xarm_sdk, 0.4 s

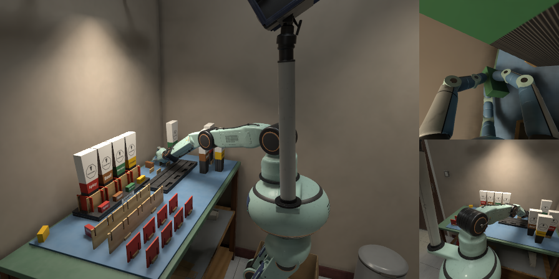R 783 -425 44, 73 -60 -33, -26 20 -94, 16, tips 0 -13 143, 16 7 144, -16 7 144. Base. Camera -99 1122 693, 31 -91 -29, -95 -32 1
arm.set_servo_cartesian([783.5, -424.9, 44.0, -109.2, -0.4, -129.1])
arm.set_gripper_position(93)
arm.move_thumb(0.0, -13.2, 143.0)
arm.move_index(15.9, 6.7, 144.4)
arm.move_middle(-15.5, 6.8, 143.9)
base.move(0.0, 0.0, 0.0)

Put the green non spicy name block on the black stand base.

arm.set_servo_cartesian([782.5, -424.7, 53.9, -109.2, -0.4, -129.1])
arm.set_gripper_position(3)
arm.move_thumb(0.0, -8.2, 141.0)
arm.move_index(2.9, 2.8, 138.4)
arm.move_middle(-3.5, 3.8, 138.9)
base.move(0.1, 0.0, 0.0)
